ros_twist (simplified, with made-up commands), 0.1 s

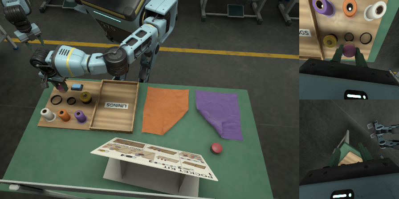R 407 -343 182, 0 1 -100, -97 26 0, 56. L 538 -47 150, 0 0 -100, 29 -96 0, 36. Base. Camera 785 611 920, -46 -26 -85, -50 87 0

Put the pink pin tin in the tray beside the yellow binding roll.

right_twist: {linear: {x: 0.000, y: 0.000, z: 0.000}, angular: {x: 0.00, y: 0.00, z: 0.00}}
right_gripper: {position: 0.056}
left_twist: {linear: {x: 0.006, y: 0.007, z: -0.134}, angular: {x: 0.00, y: 0.00, z: 0.00}}
left_gripper: {position: 0.032}
cmd_vel: {linear: {x: 0.000, y: 0.000}, angular: {z: 0.00}}
